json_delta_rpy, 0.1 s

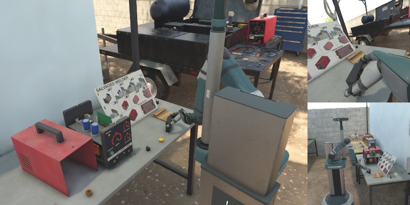R 120 546 59, -44 69 -57, 85 53 0, 90, tips 15 -6 124, 21 100 125, 4 100 126. Base. Camera -802 -262 816, 62 64 -46, 71 -71 -2

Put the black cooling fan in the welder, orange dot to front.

{"arm": {"grip": 0.85, "thumb": {"thumb_x": 0.0, "thumb_y": 2.5, "thumb_z": 0.0}, "index": {"index_x": 0.0, "index_y": -2.5, "index_z": 0.0}, "middle": {"middle_x": 0.0, "middle_y": -2.1, "middle_z": 0.0}}}
